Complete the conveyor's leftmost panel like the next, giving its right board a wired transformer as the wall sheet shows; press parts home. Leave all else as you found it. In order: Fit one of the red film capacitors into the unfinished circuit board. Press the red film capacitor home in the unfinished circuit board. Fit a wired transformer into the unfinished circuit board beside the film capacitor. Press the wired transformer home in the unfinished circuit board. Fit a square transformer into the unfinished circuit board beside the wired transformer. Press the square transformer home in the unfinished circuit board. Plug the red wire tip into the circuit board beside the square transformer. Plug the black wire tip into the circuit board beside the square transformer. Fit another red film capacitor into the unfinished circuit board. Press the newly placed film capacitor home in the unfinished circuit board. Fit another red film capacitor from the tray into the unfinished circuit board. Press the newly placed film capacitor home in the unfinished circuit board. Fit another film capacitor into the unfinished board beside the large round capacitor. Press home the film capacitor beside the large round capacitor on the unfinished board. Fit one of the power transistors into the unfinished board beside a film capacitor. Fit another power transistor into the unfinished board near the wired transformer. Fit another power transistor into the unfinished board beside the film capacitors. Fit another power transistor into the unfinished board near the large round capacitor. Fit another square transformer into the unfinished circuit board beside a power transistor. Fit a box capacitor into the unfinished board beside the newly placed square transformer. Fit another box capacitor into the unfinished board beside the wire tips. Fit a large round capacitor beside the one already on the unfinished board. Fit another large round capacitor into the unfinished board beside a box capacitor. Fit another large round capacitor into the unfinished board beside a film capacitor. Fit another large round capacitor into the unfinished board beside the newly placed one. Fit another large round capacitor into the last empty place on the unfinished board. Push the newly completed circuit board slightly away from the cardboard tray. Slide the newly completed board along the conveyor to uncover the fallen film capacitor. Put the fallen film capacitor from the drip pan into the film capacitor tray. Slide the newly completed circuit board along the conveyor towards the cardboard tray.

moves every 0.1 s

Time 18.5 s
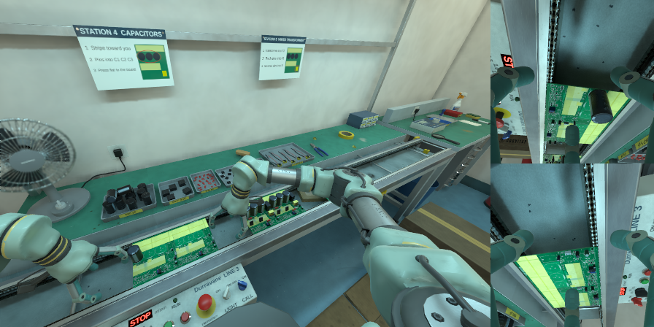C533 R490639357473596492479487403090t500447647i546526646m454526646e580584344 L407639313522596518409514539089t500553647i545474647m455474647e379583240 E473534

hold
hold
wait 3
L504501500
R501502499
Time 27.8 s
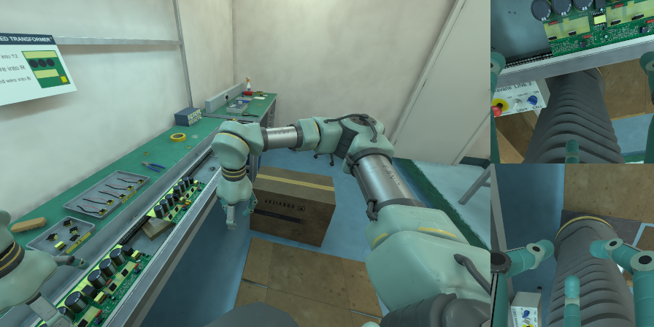C533 R495606340500600500577500436044t500469647i526515647m474515647e565550352 L407611286500600500499500600142t500582647i571459647m429459647e368554231 E473534

B544510428
B541510431
B536509438
B529507449
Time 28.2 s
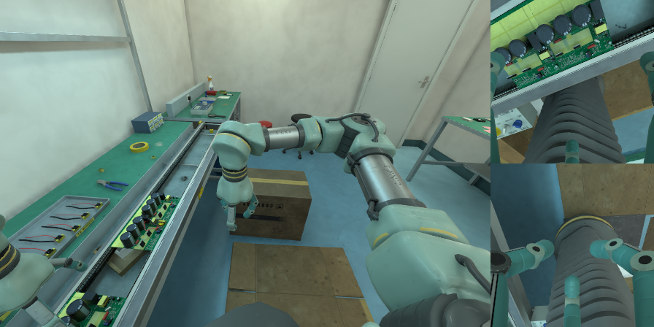C533 R496605338501600500577500436044t500469647i526515647m474515647e568549350 L408611284500600500499500600142t500582647i571459647m429459647e369553230 E473534

B521504462
B511501478
hold
hold
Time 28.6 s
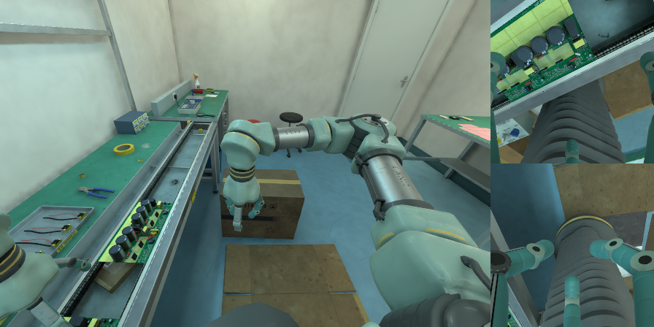C534 R502605336500600500577500436044t500469647i526515647m474515647e579549347 L413610282500600500499500600142t500582647i571459647m429459647e374551234 E473534

hold
hold
hold
hold
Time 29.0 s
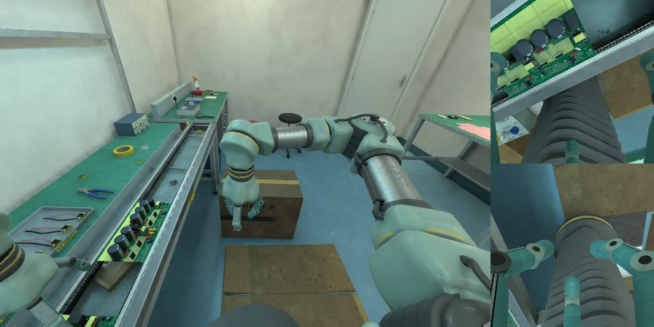C533 R500604337500600500577500436044t500469647i526515647m474515647e577549349 L412610283500600500499500600142t500582647i571459647m429459647e372552236 E473534

hold
hold
hold
R502501499 L486504485500493500500
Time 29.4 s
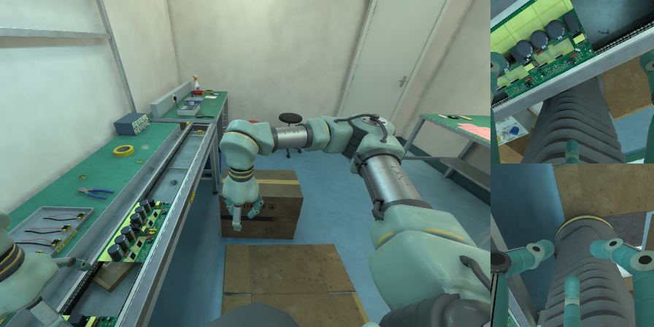C533 R500604337500600500577500436044t500469647i526515647m474515647e577549348 L412610283500600500499500600142t500582647i571459647m429459647e372552236 E473534

R502501500 L468508471500486500500
L455510460500482500500
L454510459500481500500
L455510460499481501500
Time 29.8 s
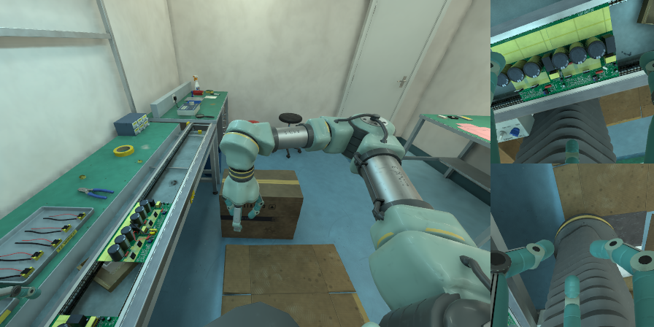C533 R501604337500600500577500436044t500469647i526515647m474515647e577549349 L396613269500600501476499597142t500582647i571459647m429459647e369555215 E473534

L456511462499481501500
L456511463499481501500
L455511463500481500500
L455511462500481500500
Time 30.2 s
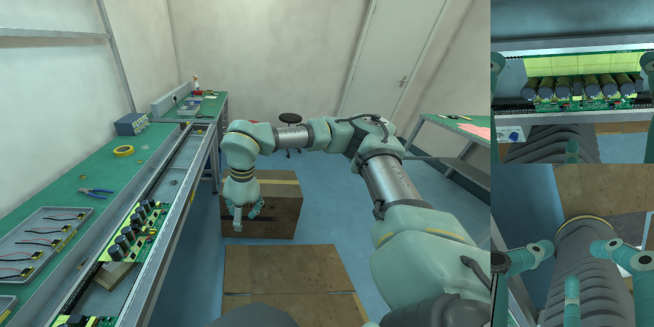C533 R501604337500600500577500436044t500469647i526515647m474515647e577549348 L379617254500600500453500588142t500582647i571459647m429459647e370557192 E473534

L455510462500481500500
L455510462499482501500
L455510463499481501500
L456511463499481501500
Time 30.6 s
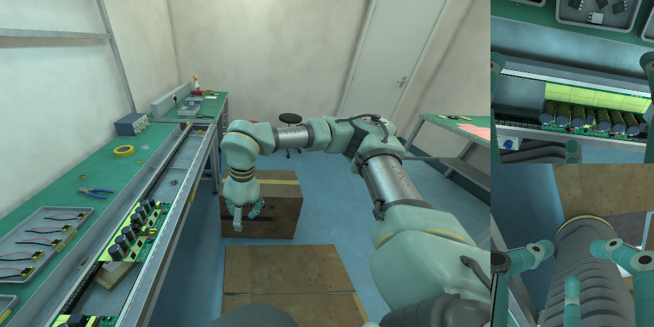C533 R501604337500600500577500436044t500469647i526515647m474515647e578549349 L361620239499600500433500574142t500582647i571459647m429459647e375559175 E473534

L456511463499481500500
L455510463500482500500
L455510463500482500500e510503482
Re467493506 L456510463500481501500e506505488
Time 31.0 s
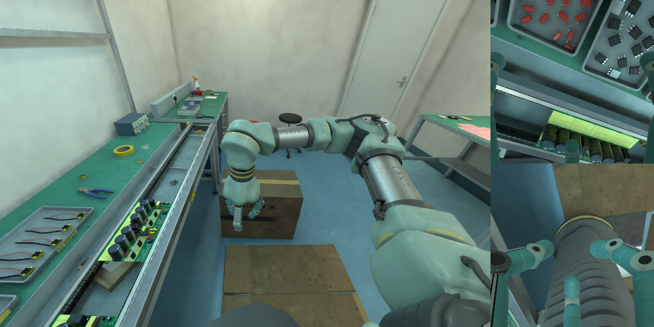C533 R501604337500600500577500436044t500469647i526515647m474515647e578548349 L344624224500600500417500556142t500582647i571459647m429459647e380559166 E473534

L457510463499481501500
L456509464499481500500
L458510465499482500500
L466509471500485500500
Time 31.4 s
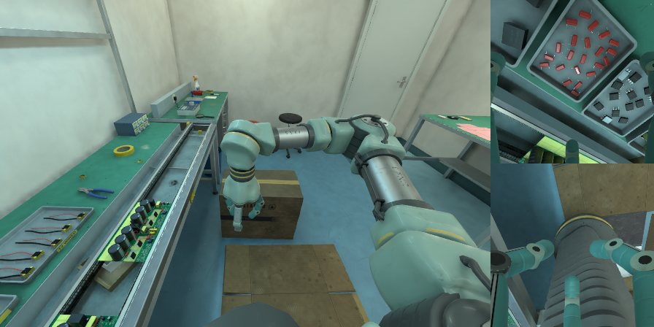C533 R501604337500600500577500436044t500469647i526515647m474515647e578549349 L327628210499600499406500535142t500582647i571459647m429459647e382560163 E473534

L476506479500489500500
L488503489
L498502498
hold
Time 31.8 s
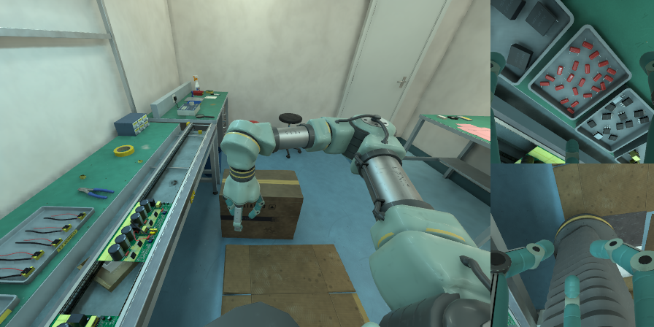C533 R501604337500600500577500436044t500469647i526515647m474515647e578549349 L321629204499600500404499527142t500582647i571459647m429459647e382560163 E473534

hold
hold
L498511504496510505500
L490522503491518511500
L485529503488524515500
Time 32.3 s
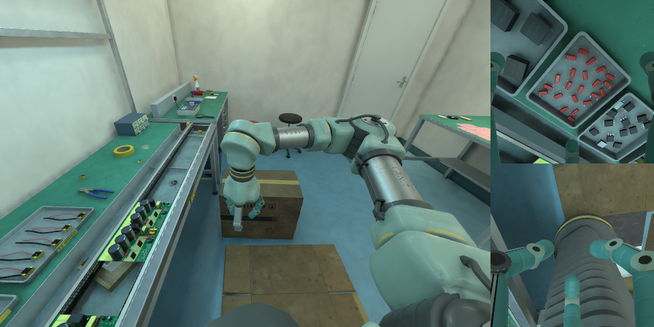C533 R501604337500600501577500436044t500469647i526515647m474515647e578549349 L318632204492600495407494536142t500582647i571459647m429459647e381560164 E473534

L486530502488523514500
L492526502491515509500
L499522501496507504500
L503518502
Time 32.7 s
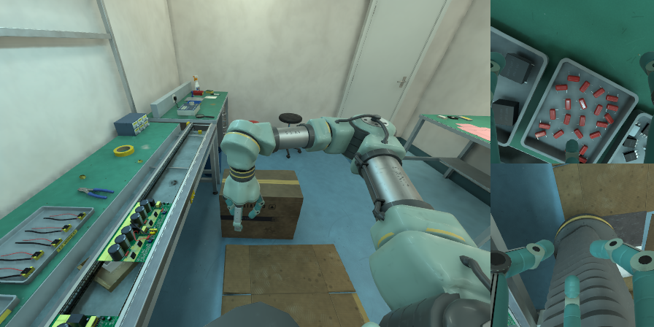C533 R501604337500600500577500436044t500469647i526515647m474515647e578549349 L313642204476596487418487556142t500582647i571459647m429459647e380561167 E473534

L505515501
L505512502
L506508502
L506505503
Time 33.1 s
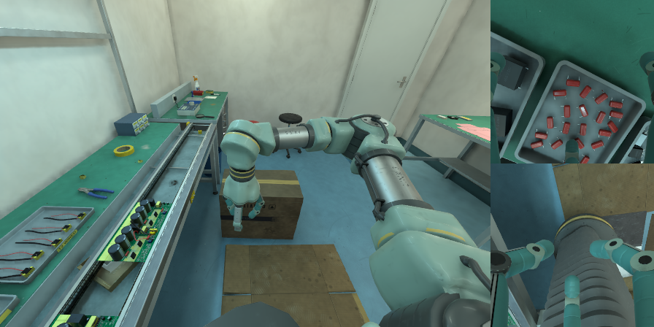C533 R501604337500600500577500436044t500469647i526515647m474515647e578549349 L312646204475596488418486556142t500582647i571459647m429458647e379561167 E473534

hold
L505503503
L505503505m499501500
L506503506
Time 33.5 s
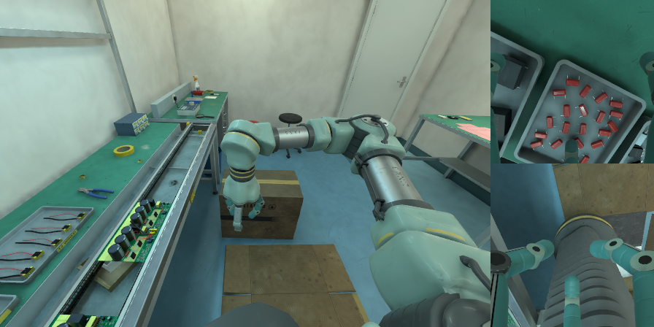C533 R501604337500600500577500436044t500469647i526515647m474515647e578549349 L312646204476596488418487556142t500582647i571459647m430458647e379561168 E473534

L506503507
L506503508
L505501510
hold
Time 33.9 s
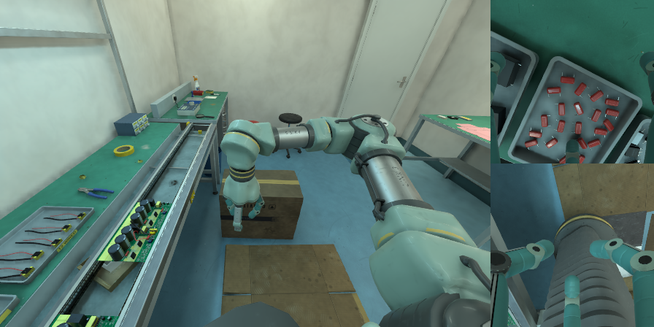C533 R501604337500600500577500436044t500469647i526515647m474515647e578549349 L313647206476596488418486556142t500582647i571459647m429459647e378561169 E473534

L505501505499500499500
hold
L506501502
hold
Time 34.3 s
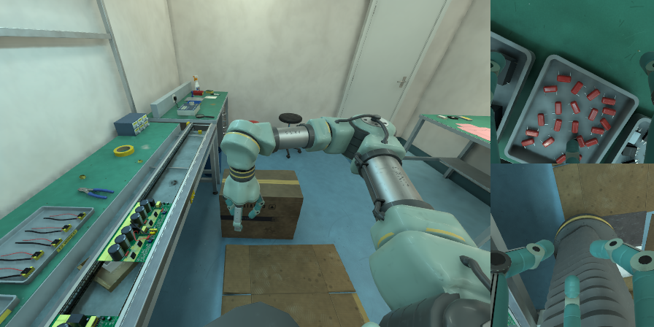C533 R501604337500600500577500436044t500469647i526515647m474515647e578549349 L313647207476596487418486556142t500582647i571459647m429459647e378561170 E473534

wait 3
L505501502
L504501502
L503501501
hold
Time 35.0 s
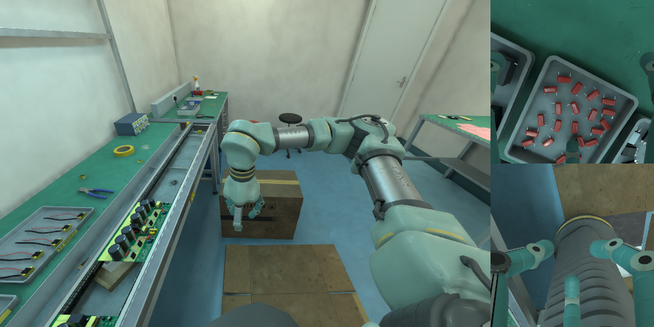C533 R501604337500600500577500436044t500469647i526515647m474515647e578549349 L312647207476596488418486556142t500582647i571459647m429459647e378561170 E473534

hold
L506501502
hold
L506500502
L505496502
L506489502500500498500
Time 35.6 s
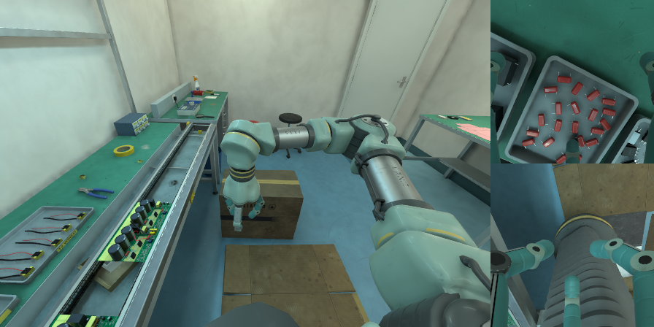C533 R501604337500600500577500436044t500469647i526515647m474515647e578549349 L312646207476596487418486556142t500582647i571459647m429459647e378561170 E473534

L514482501500497493500
L524478500501494487500
L537484499502489480500
L547493497502485474500
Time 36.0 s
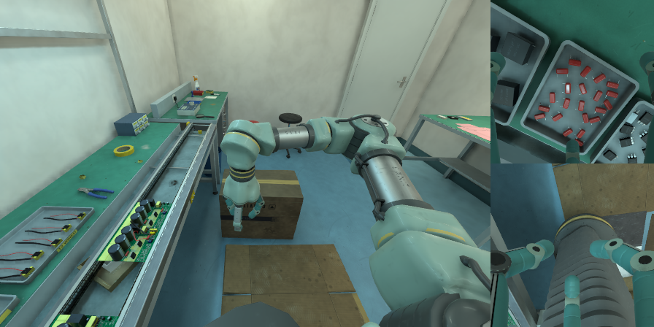C533 R501604337500600500577500436044t500469647i526515647m474515647e578549349 L319639206489599488413496549142t500582647i571459647m429459647e379561168 E473534

L553501497501484471500
L553504499501485471500
L540509502500490479500
L525514503500496488500
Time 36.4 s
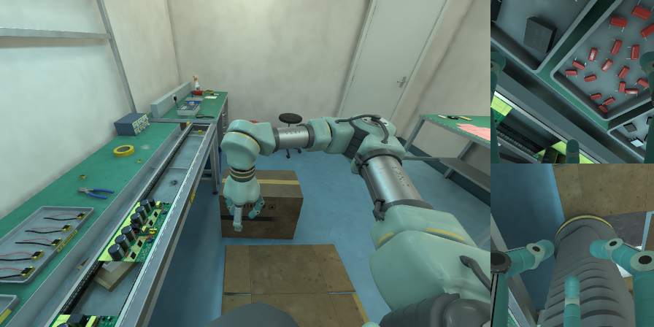C533 R501604337500600500577500436044t500469647i526515647m474515647e578549349 L335640204523597491408525531142t500582647i571459647m429459647e379560168 E473534

L514517504
L509516504
L508512504500501498500
L507509504
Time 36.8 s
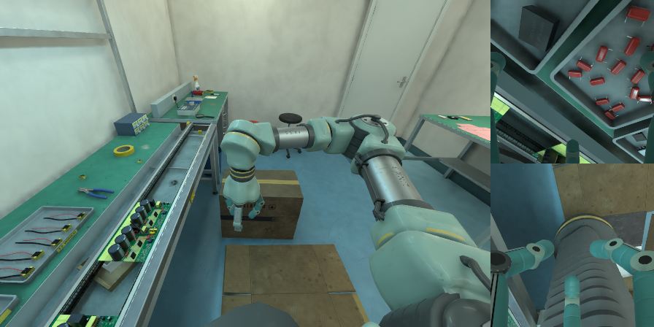C533 R501604337500600500577500436044t500469647i526515647m474515647e578549349 L337645204526596491409528530142t500582647i571459647m429459647e378561169 E473534

hold
Lt500499500
L510504506
L510504507
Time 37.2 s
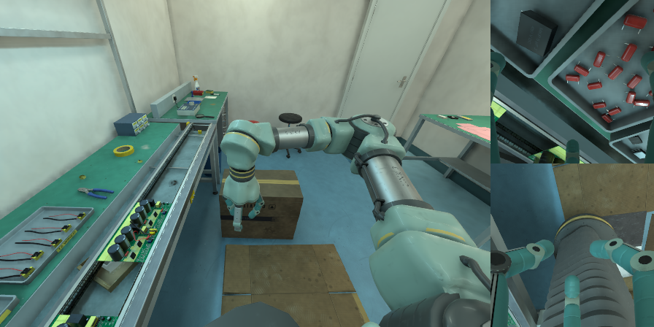C533 R501604337500600500577500436044t500469647i526515647m474515647e577549349 L336646203525597492408526528142t500583646i571459647m429459647e378561169 E473534

L509504508t500498501
L510504508
L509504509499504496500
L509504510
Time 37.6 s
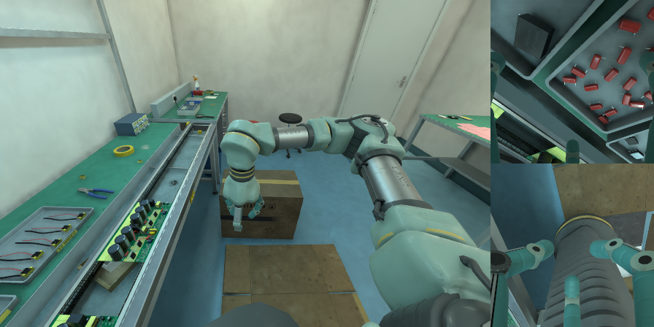C533 R501604337500600500577500436044t500469647i526515647m474515647e577549349 L334646203524597492407525528142t500581647i571459647m429459647e378561170 E473534

L510504510
hold
hold
hold
L514499509t500501500
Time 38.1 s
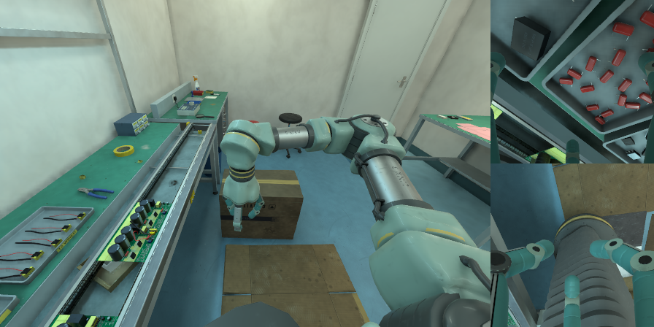C533 R501604337500600500577500436044t500469647i526515647m474515647e577549349 L333646204524597492407525528142t500581647i571459647m429459647e377561171 E473534

L514493508
L518486504
L520483499
L518493498
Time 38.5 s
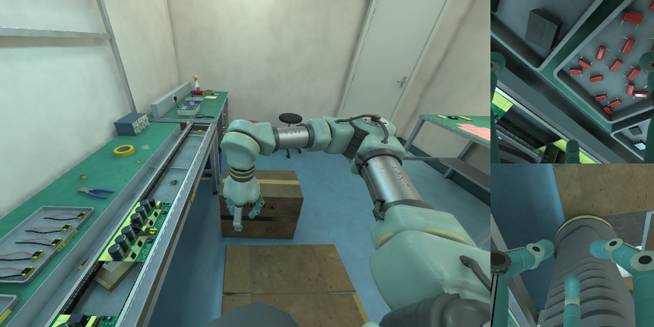C533 R501604337500600500577500436044t500469647i526515647m474515647e578549349 L337641203526596491408527530142t500582647i571459647m429459647e379561168 E473534

L513506501
L509515503
L508515504
L507511504
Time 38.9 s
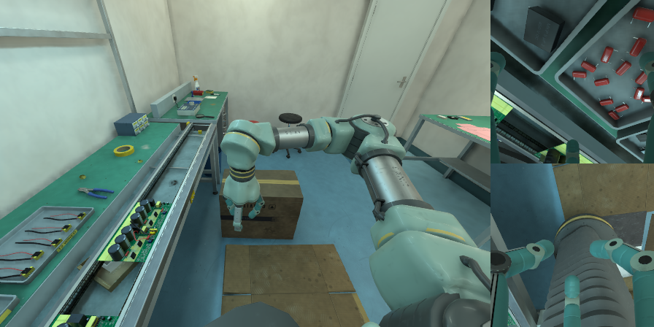C533 R501604337500600500577500436044t500469647i526515647m474515647e578549349 L338645202527596491409528530142t500582647i571459647m429459647e379561168 E473534

L507507504
L507504504
L507502504
L507501502
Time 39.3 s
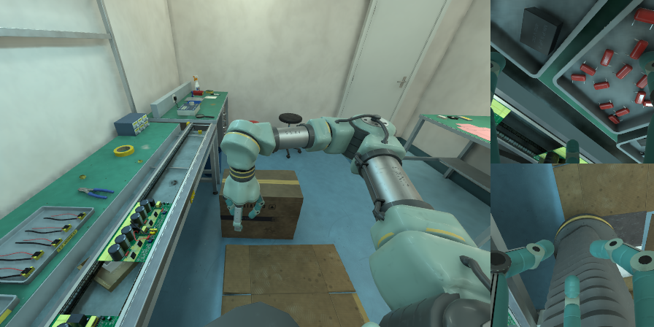C533 R501604337500600500577500436044t500469647i526515647m474515647e578549349 L338647202526596491409528530142t500582647i571459647m429459647e379561169 E473534

L507501501
L507501500
L508501500
L508501498
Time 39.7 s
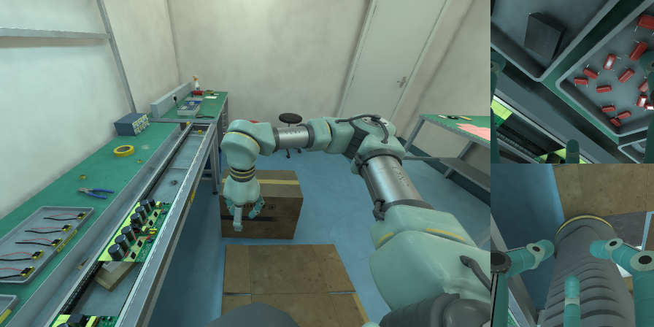C533 R501604337500600500577500436044t500469647i526515647m474515647e578549349 L338647201526596491409528530142t500582647i571459647m429459647e379561168 E473534

L508500498
L508500499
hold
hold
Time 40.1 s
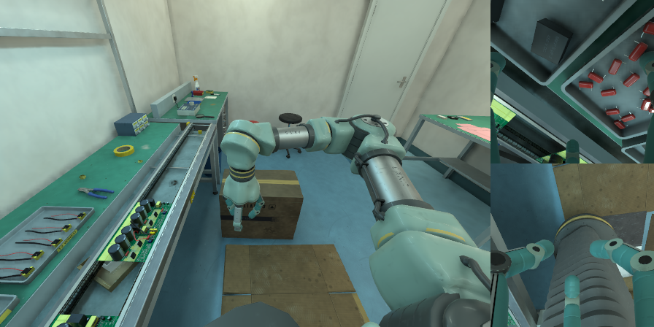C533 R501604337500600500577500436044t500469647i526515647m474515647e578549349 L338647199526596491409528530142t500582647i571459647m429459647e380561167 E473534

L508501505
hold
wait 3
L508501505
hold
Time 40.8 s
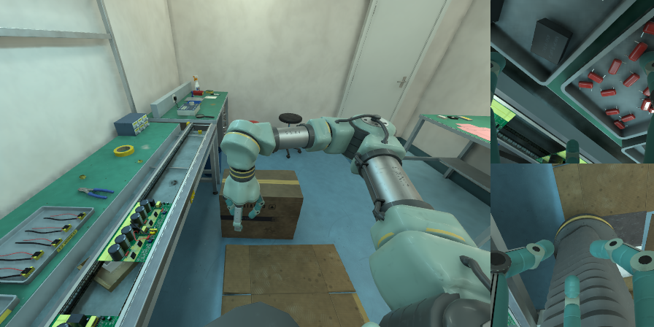C533 R501604337500600500577500436044t500469647i526515647m474515647e578549349 L338647199526596491409528530142t500582647i571459647m429459647e380561167 E473534

hold
L508496505
L507489505500501499500
L505481505498497500500
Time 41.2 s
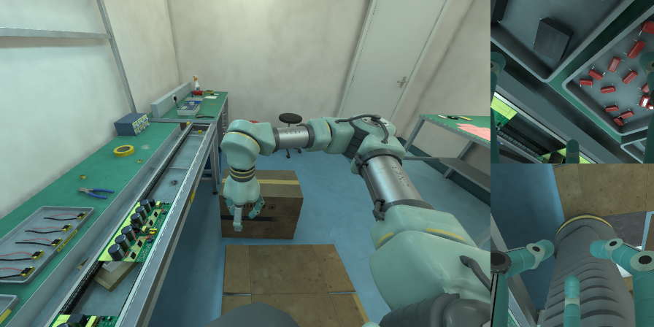C533 R501604337500600500577500436044t500469647i526515647m474515647e578549349 L338644199526596491408527529142t500582647i571459647m429459647e380560166 E473534

L501477505495492503500
L496483505492486506500
L492493504489480510500
L489500503488477512500
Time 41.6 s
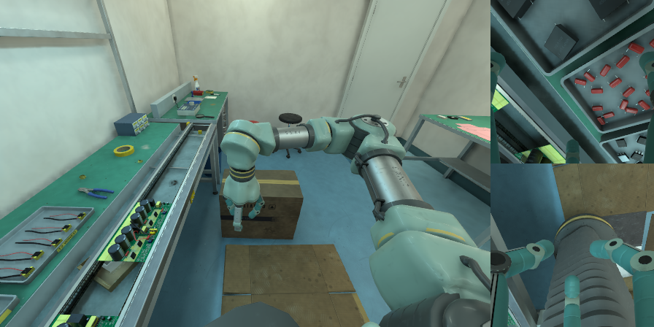C533 R501604337500600500577500436044t500469647i526515647m474515647e578549349 L334639199518597486402519506142t500582647i571459647m429459647e380560166 E473534

L487502503488475513500
L486502502490475514500
L486502502491475515500
L487503501492476515500
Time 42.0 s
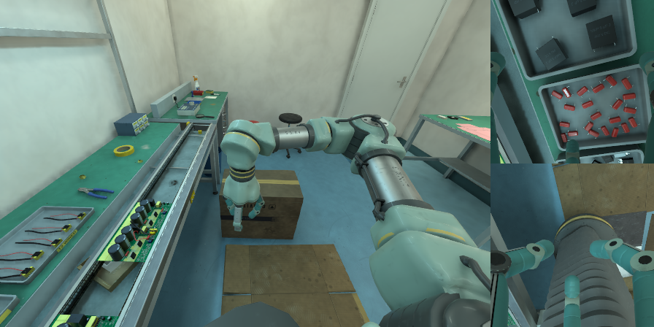C533 R501604337500600500577500436044t500469647i526515647m474515647e578549349 L326639198506597477404499473142t500582647i571459647m429459647e379560168 E473534

L489505502493478514500
L494510502495486509500
L500514503
L504515503499499500500
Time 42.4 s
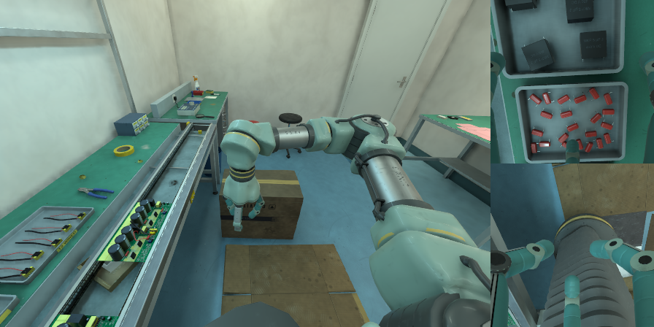C533 R501604337500600500577500436044t500469647i526515647m474515647e578549349 L323643198499596472411487457142t500582647i571459647m429459647e378561171 E473534

L505514503
L505511503
L505508503
hold
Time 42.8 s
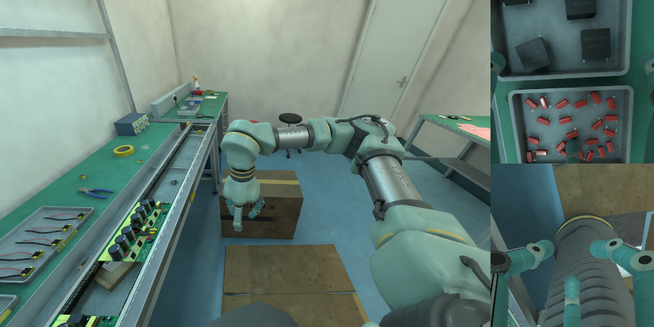C533 R501604337500600500577500436044t500469647i526515647m474515647e578549349 L323646198499596472411486457142t500582647i571459647m429459647e377561172 E473534

hold
L506501502
L506501501
L506501500
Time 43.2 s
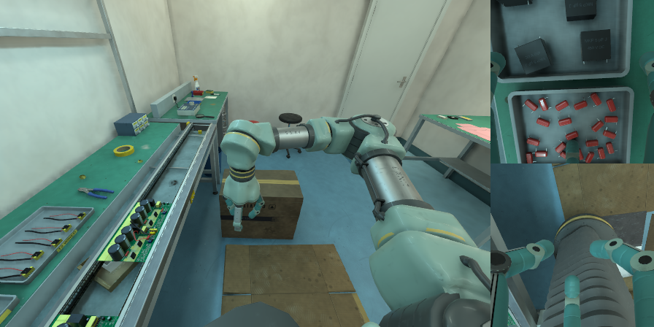C533 R501604337500600500577500436044t500469647i526515647m474515647e578549349 L323647197499596472411486457142t500582647i571459647m428459647e377561172 E473534

L506501500m501500500
hold
hold
hold
L506499504m501500500
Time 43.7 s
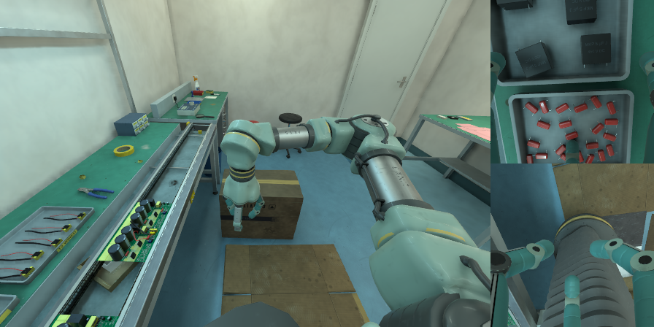C533 R501604337500600500577500436044t500469647i526515647m474515647e578549349 L323647196499596472411486457142t500582647i571459647m428459646e377561171 E473534

L506498504
L505497504
L505497504
L505496504
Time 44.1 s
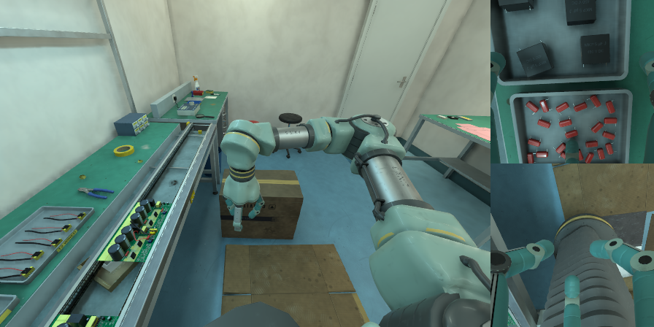C533 R501604337500600500577500436044t500469647i526515647m474515647e578549349 L323646196499596472411486457142t500582647i571459647m429459646e377561171 E473534

L506496504
L506496504
L506496504t500496500i497502500m504502500
L506493504500501499500t500488500i490506500m511506500
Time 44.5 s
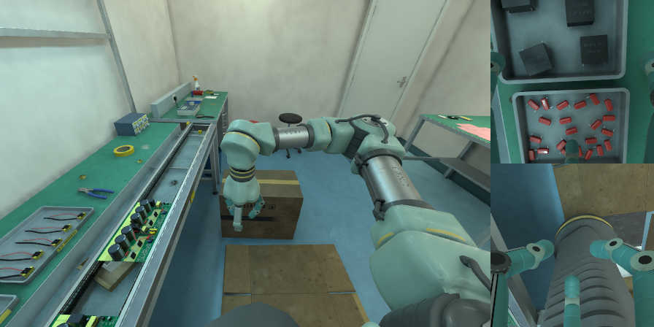C533 R501604337500600500577500436044t500469647i526515647m474515647e578549349 L323644196499596472411486457142t500581647i570459647m430460647e378561171 E473534

L505490504
L505489505500500499500t500490500i491505500m510506500
L505489506501499499500t500493500i491505500m510506500
L506493509502497500500t500494500i491505500m510506500
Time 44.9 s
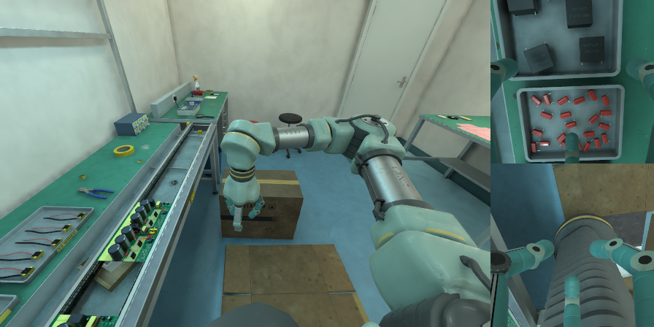C533 R501604337500600500577500436044t500469647i526515647m474515647e578549349 L323640196499596472411486456121t500569647i560465647m442466647e378560170 E473534

L506498510503495500500t500495500i491505500m510506500
L506502511504494500500t500494500i491505500m510506500
L505503511504493500500t500493500i491505500m510506500
L506503511504493501500t500492499i491506499m510506499
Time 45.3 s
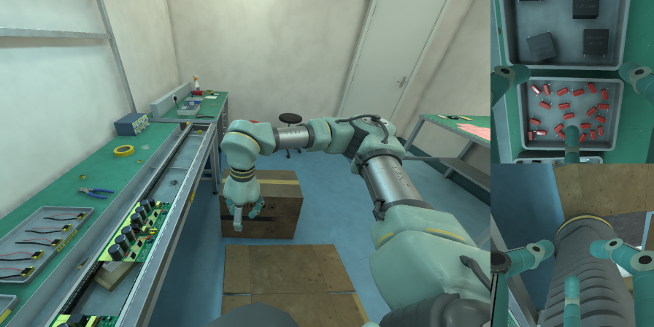C533 R501604337500600500577500436044t500469647i526515647m474515647e578549349 L323640199499597477415487448096t500561647i548472647m455474647e378560169 E473534

L506503512504493501500t500492499i491506499m510506495
L506503511504493500500t500491499i490506495m510506491
L505504511504493500500t500491500i489506492m512507487
L505504511504493500500t500491500i488506487m510506490
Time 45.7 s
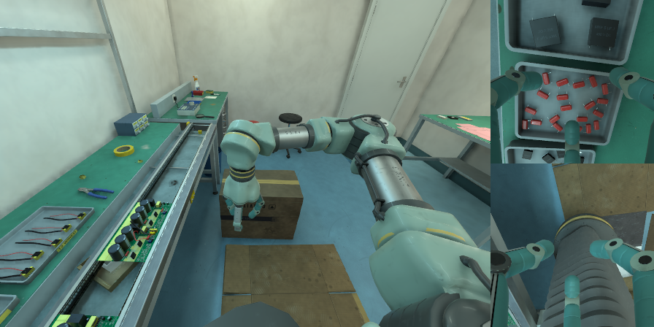C533 R501604337500600500577500436044t500469647i526515647m474515647e578549349 L323640202499598482421488439069t500550646i535480643m468482638e378560169 E473534

L506504511504494500500t500488494i489506490m510506494
L506503511504494500500t500488490i491506493m509505498
L506504511504493500500t500488488i491506498m510506500
L506504511504493499500t500488491i490506499m505503500
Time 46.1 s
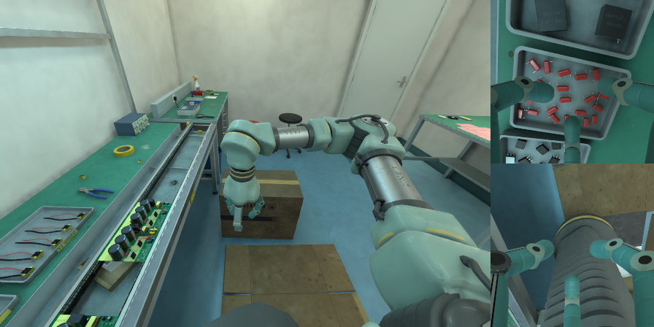C533 R501604337500600500577500436044t500469647i526515647m474515647e578549349 L323642205499599487427491432041t500535637i524487633m480488633e378560169 E473534

L506504511503493499500t500491495i495502500m504502500
L506503511503493499500t500493498i495502500
L506503511504493499500t500495500i498501500
L506504510504493499500t500495500m501501500
